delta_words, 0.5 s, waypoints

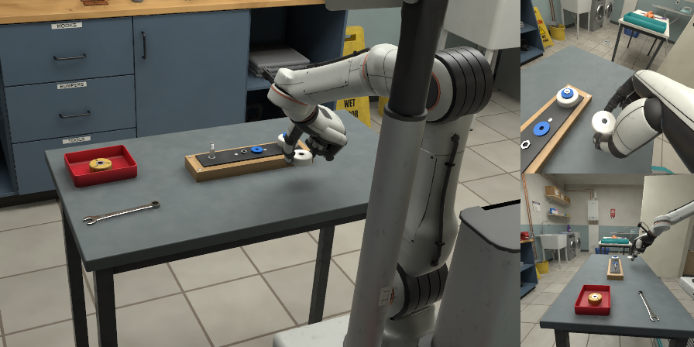R 144 715 1394, -21 92 33, 85 0 53, 29, tips 21 32 176, 22 100 178, 9 64 90, -14 59 80, -31 59 73. Camera 791, 3 49 87, 100 -6 0

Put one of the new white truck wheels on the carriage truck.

R left 92 up 62 away 11 ccw 8 close 15t501515497i502485497m500500500r499502499l501500500
